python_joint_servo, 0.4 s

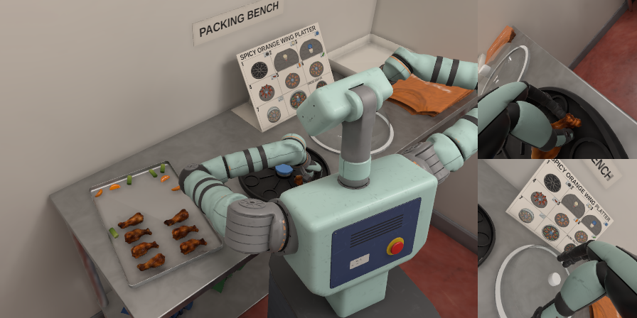R joints 51 115 -24 130 -108 74 -153, 423 -332 241, 0 0 -100, 100 0 0, 81, tips 13 -10 103, 18 89 104, 3 90 105. L joints 77 24 -70 112 82 -79 46, 348 -106 29, -3 8 -100, -21 97 9, 14, tips 12 -27 104, 17 -53 105, 3 -54 105. Torso joints 208. Base. Camera -468 505 1024, 68 -31 -66, -42 -91 -1
right.servo_j([0.898, 2.004, -0.413, 2.269, -1.878, 1.286, -2.663])
right.gripper.move(0.081)
right.move_thumb(0.013, -0.010, 0.103)
right.move_index(0.018, 0.089, 0.104)
right.move_middle(0.003, 0.090, 0.105)
left.servo_j([1.344, 0.425, -1.215, 1.961, 1.432, -1.380, 0.808])
left.gripper.move(0.014)
left.move_thumb(0.012, -0.027, 0.104)
left.move_index(0.017, -0.053, 0.105)
left.move_middle(0.003, -0.054, 0.105)
torso.move(0.208)
base.move(0.000, 0.000, 0.000)

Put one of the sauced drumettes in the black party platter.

left.servo_j([1.328, 0.419, -1.226, 1.950, 1.412, -1.369, 0.792])
left.gripper.move(0.016)
left.move_thumb(0.012, -0.025, 0.104)
left.move_index(0.017, -0.054, 0.105)
left.move_middle(0.003, -0.055, 0.105)
